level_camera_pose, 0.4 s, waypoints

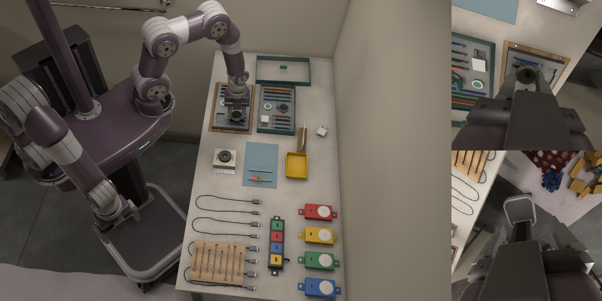R -309 1093 439, 0 100 0, -75 0 -66, 94. L 40 1252 981, 0 100 -2, -100 0 3, 42. Base. Camera 2146, 0 84 54, 100 0 0
R423773360500600500425500434094 L510813495500600498400500503042 B500500500

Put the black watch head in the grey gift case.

L514814516500600500408500540033
